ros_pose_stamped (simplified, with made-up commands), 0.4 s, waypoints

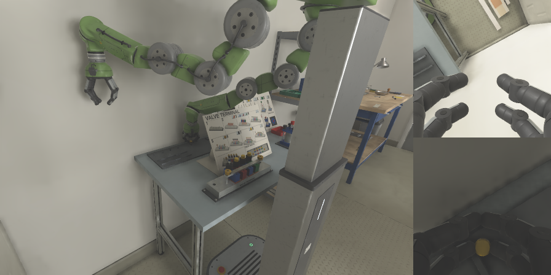R 617 2 31, 40 -24 -88, -51 -86 0, 0, tips 19 -7 143, 18 6 142, -18 15 146, -18 -15 146. L 561 479 343, 0 -1 -100, 51 86 0, 30, tips 19 23 147, 18 -23 147, -18 -23 146, -18 23 147. Base. Camera -329 688 551, 69 -60 -40, -64 -77 4
right_pose: {position: {x: 0.6168, y: 0.0022, z: 0.0314}, orientation: {x: 0.936, y: -0.254, z: 0.233, w: 0.064}}
right_gripper: {position: 0.0000}
right_thumb: {thumb_x: 0.0188, thumb_y: -0.0068, thumb_z: 0.1433}
right_index: {index_x: 0.0184, index_y: 0.0057, index_z: 0.1424}
right_middle: {middle_x: -0.0184, middle_y: 0.0150, middle_z: 0.1457}
right_ring: {ring_x: -0.0184, ring_y: -0.0147, ring_z: 0.1455}
left_pose: {position: {x: 0.5610, y: 0.4789, z: 0.3425}, orientation: {x: 0.263, y: 0.965, z: -0.003, w: 0.002}}
left_gripper: {position: 0.0296}
left_thumb: {thumb_x: 0.0186, thumb_y: 0.0227, thumb_z: 0.1466}
left_index: {index_x: 0.0184, index_y: -0.0229, index_z: 0.1466}
left_middle: {middle_x: -0.0184, middle_y: -0.0227, middle_z: 0.1462}
left_ring: {ring_x: -0.0184, ring_y: 0.0231, ring_z: 0.1465}
base: {forward: 0.0000, left: 0.0000, turn_left: 0.000}

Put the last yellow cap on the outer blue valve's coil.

right_pose: {position: {x: 0.5976, y: 0.0092, z: 0.0925}, orientation: {x: 0.936, y: -0.253, z: 0.234, w: 0.064}}
right_gripper: {position: 0.0119}
right_thumb: {thumb_x: 0.0188, thumb_y: -0.0138, thumb_z: 0.1464}
right_index: {index_x: 0.0184, index_y: 0.0142, index_z: 0.1461}
right_middle: {middle_x: -0.0184, middle_y: 0.0139, middle_z: 0.1466}
right_ring: {ring_x: -0.0184, ring_y: -0.0140, ring_z: 0.1465}
left_pose: {position: {x: 0.5608, y: 0.4789, z: 0.3424}, orientation: {x: 0.263, y: 0.965, z: -0.003, w: 0.002}}
left_gripper: {position: 0.0292}
left_thumb: {thumb_x: 0.0186, thumb_y: 0.0222, thumb_z: 0.1465}
left_index: {index_x: 0.0184, index_y: -0.0230, index_z: 0.1465}
left_middle: {middle_x: -0.0184, middle_y: -0.0224, middle_z: 0.1454}
left_ring: {ring_x: -0.0184, ring_y: 0.0231, ring_z: 0.1466}
